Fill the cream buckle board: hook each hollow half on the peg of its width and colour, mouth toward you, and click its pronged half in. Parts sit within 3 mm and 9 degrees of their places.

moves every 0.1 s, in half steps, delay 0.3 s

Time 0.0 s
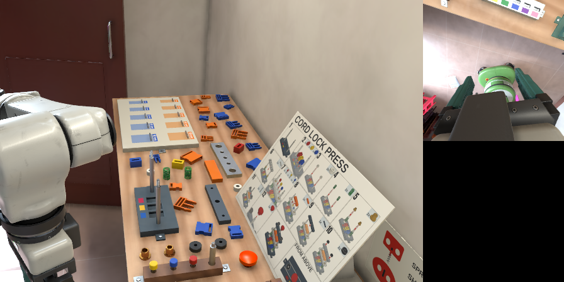C529 R458622344500600500566500425094e411586408

hold
R500496500
R500486500e500486500
R500472500e500472500
R500458500e500460500
R500448500e502452501
R500446500e502448501
R500454500e500452500
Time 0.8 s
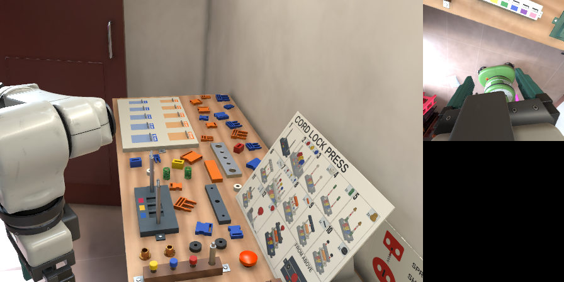C529 R458618344500600500566500425094e411583408

R500458500e500458500
R499462497e500464500
R499458497e500460500
R500454500e500456500
R500458500e500458500
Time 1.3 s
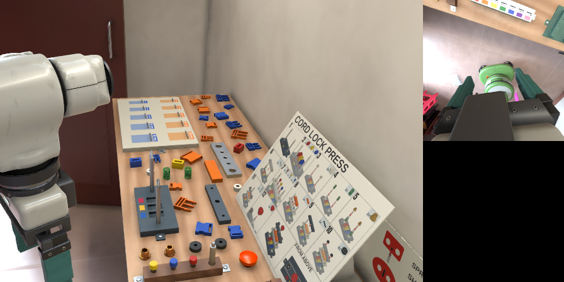C529 R458605344500600500566500425094e411570408

R500460500e500460500
R500460500e500460500
R500462500e500462500
R500466500e500466500
R500474500e498474499
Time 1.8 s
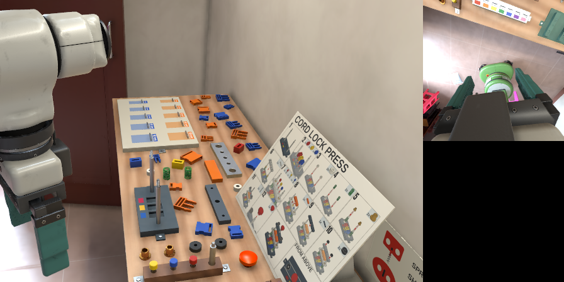C529 R458593344500600500566500425094e411557408

R500486500e496484499
hold
hold
hold
hold
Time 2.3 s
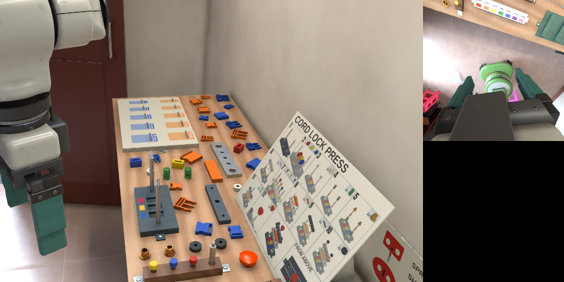C529 R458587344500600500566500425094e411551408

hold
Re505508497
Re509526497
Re509530497
hold
hold
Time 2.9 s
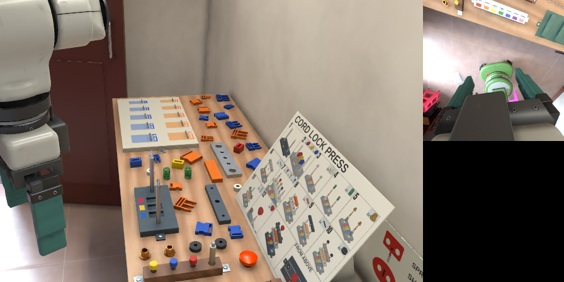C529 R458587344500600500566500425094e411554407

hold
B500501500
B502505498
B504510497
B506515495
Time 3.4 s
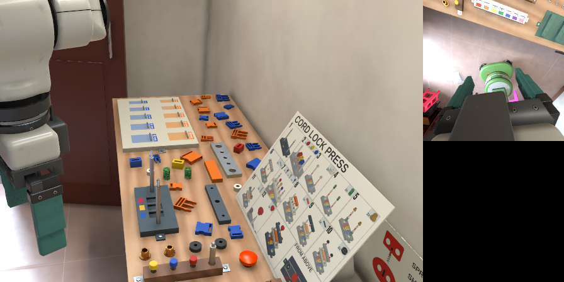C529 R458587344500600500566500425094e412556407

B507520493
B509525492
B511530491
B513535489
B515539487
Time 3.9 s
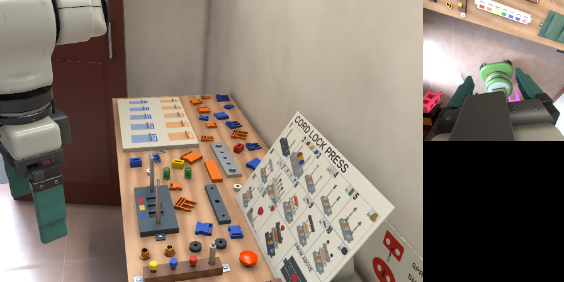C529 R456587351500600500564500423094e412556415

B516543486
B517547484
B519551483
B521554483
B522557482
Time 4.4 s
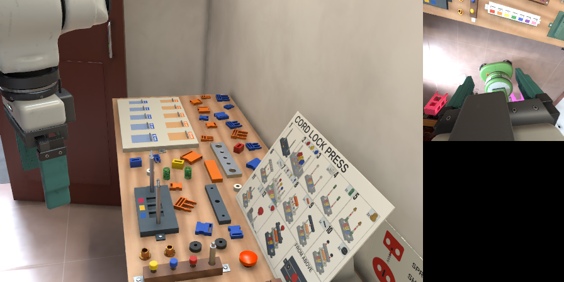C529 R453587368500600500560500420094e411556434

B522560480
B523562479
B524564479
B525565479
B526566479
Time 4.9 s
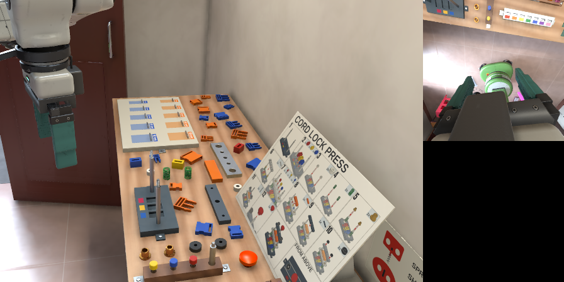C529 R449587393500600500554500416094e412556462

B526567478
B526568478
B525568478
B525567478
B525566478
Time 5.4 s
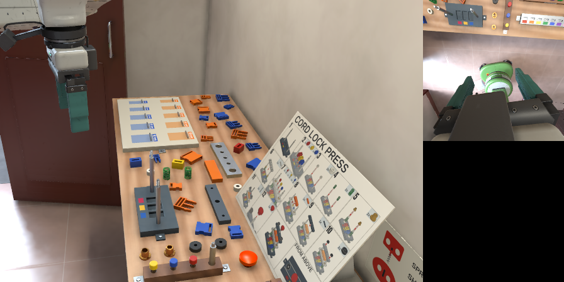C529 R447587422500600500547500412094e416556494

B525565479
B525563479
B524561480
B522559481
B521556482
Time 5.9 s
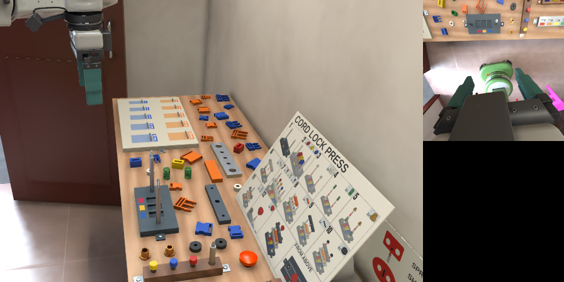C529 R447587450500600500540500408094e423556524

B520553483
B518550484
B517546485
B516542486
B514537487
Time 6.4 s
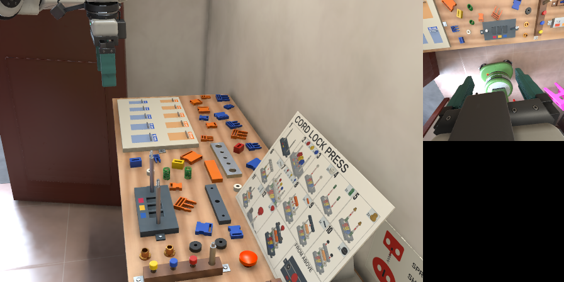C529 R449587474500600500533500406094e430556550

B512533489
B510528491
B509524493
B507519494
B505513495
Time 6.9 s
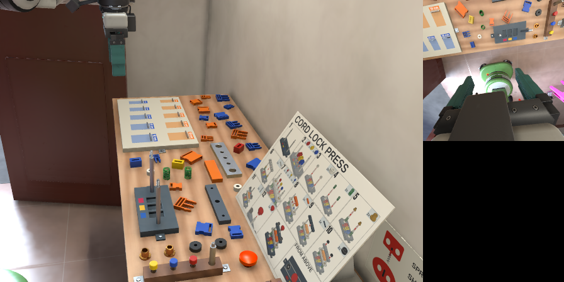C529 R451587490500600500529500404094e435556566

B503508497
hold
hold
hold
hold
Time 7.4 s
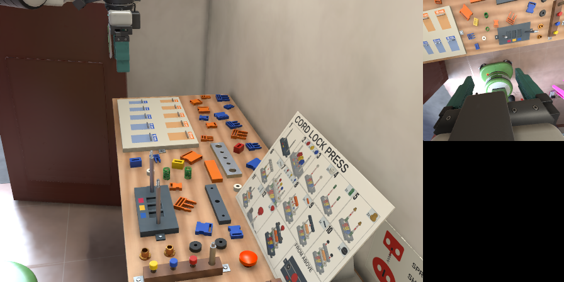C529 R452587494500600500527500404094e438556571

hold
hold
R518514489500502500462e508478500
R539530475499506502500e528464490
R563548461499510504500e548464480
R581560450499512504500e566466468
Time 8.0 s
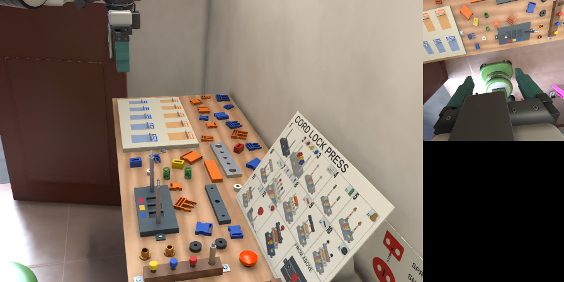C529 R453588493500600500527500404094e438554571

R590566446499514502500e574488456
R593570445499514502500e576516444
R589574442497514503500
R587576441497514503500
R581582442499514502500
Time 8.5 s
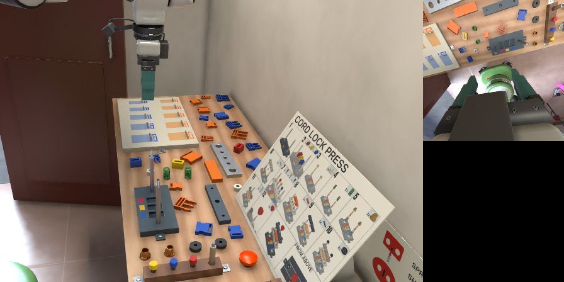C529 R474604481496600500516501401069e455550561

R577586440499514502500
R569592440499512502500
R565596441499510502500
R556602440499510502500
R550604442499510502500
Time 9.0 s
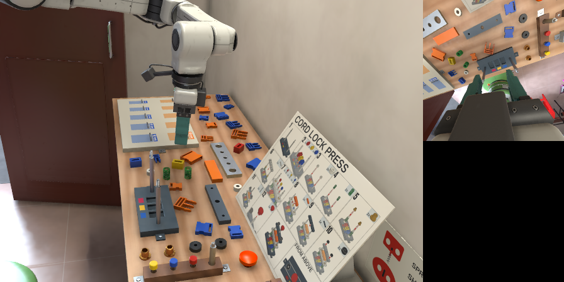C529 R495626465493600500504500400056e470563543

R543604444499510502500
R535598448500508500500
R523576461498506499500
R514550475498504499500e505522464
R509526486
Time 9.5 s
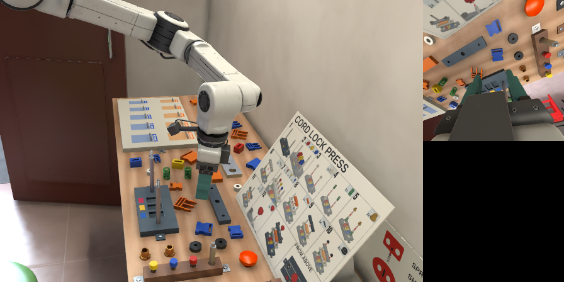C529 R507651452490599501496501400056e476574526

R502510492
hold
hold
hold
R495528503500502500500
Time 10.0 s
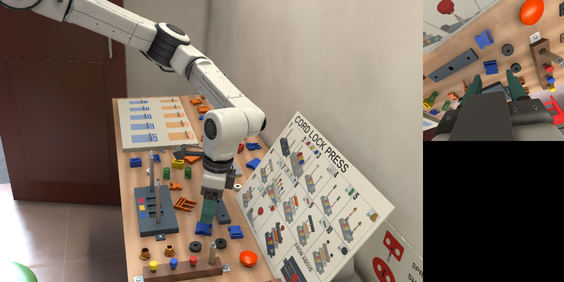C529 R509661447490600501493500400056e477580517

R491556508
R492566506
R497556503e492524487
R497536501
R499514502
R500502500
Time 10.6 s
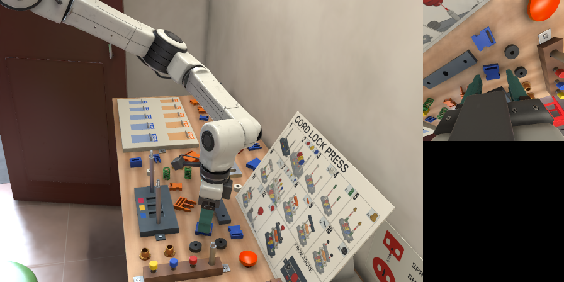C529 R508671448490600501493500400056e475586515

hold
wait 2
R498500499
R498504499
R498506499
R500506500
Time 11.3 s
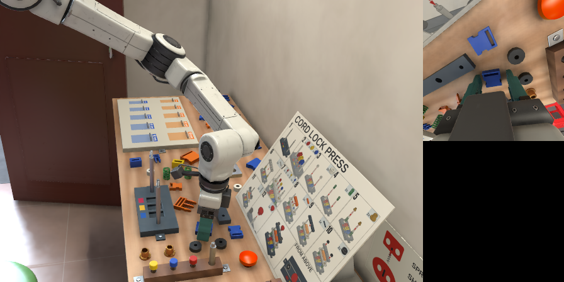C529 R508675448490600501492500400056e474587514

R500500500
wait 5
R500498500
R500496500500500500476
hold
hold
hold
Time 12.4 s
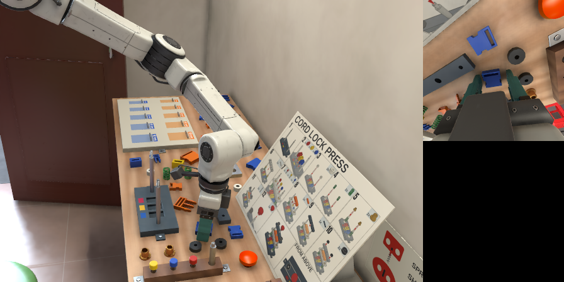C529 R508675448490600501492500400056e474587514

hold
hold
hold
hold
R498474499500500500495
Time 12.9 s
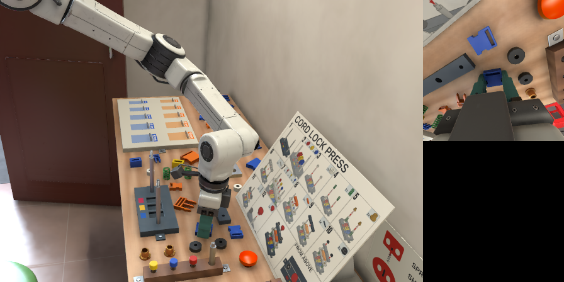C529 R508675448490600501492500400036e474587515

R497448501
R496430511
R489432528
R476450557500496500500e483472566
R463474585499494502500e464480587
R454490605499492502500e446490598
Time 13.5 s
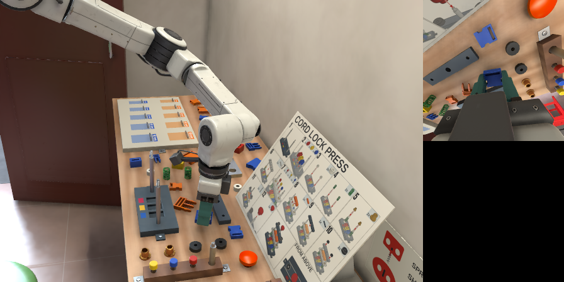C529 R507662451491600501492500400036e475582521

R448498612499492502500e433494601
R447500615502492501500e423490598
R449500616502494501500e419484592
R451500617500494500500e412482586
R448500618500492500500e408480578
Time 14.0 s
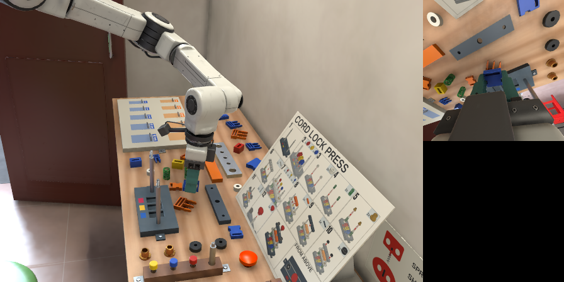C529 R495659478490600500499500400036e460578546

R448498618502492501500e404476573
R449500616499492502500e402474564
R449500616499492502500e401472555
R449500616500492500500e402470547
R449498616502492501500
